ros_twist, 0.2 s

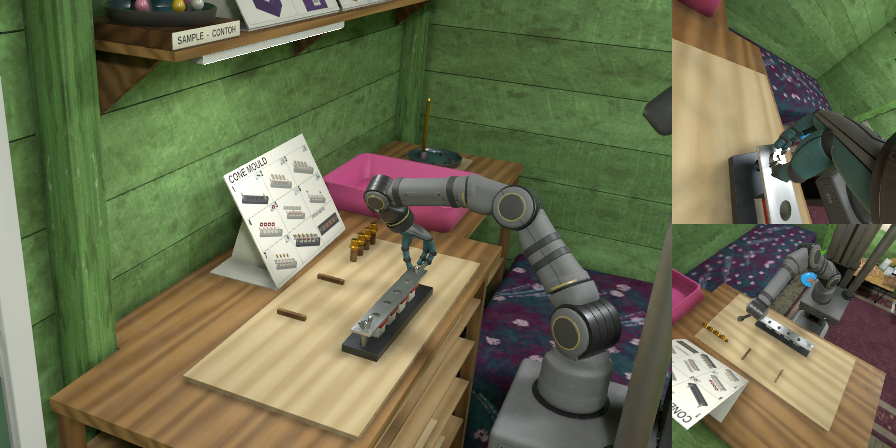R 471 -206 91, 0 0 -100, -76 -65 0, 20, tips 4 22 104, 18 51 104, 6 59 106. Base. Camera -1 1325 854, 38 -84 -39, -90 -43 5

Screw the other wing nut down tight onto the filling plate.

twist: {linear: {x: 0.003, y: 0.002, z: -0.001}, angular: {x: 0.02, y: 0.00, z: -0.38}}
gripper: {position: 0.004}
thumb: {thumb_x: -0.004, thumb_y: -0.018, thumb_z: 0.008}
index: {index_x: 0.000, index_y: 0.008, index_z: 0.004}
middle: {middle_x: -0.001, middle_y: 0.003, middle_z: 0.005}
cmd_vel: {linear: {x: 0.000, y: 0.000}, angular: {z: 0.00}}
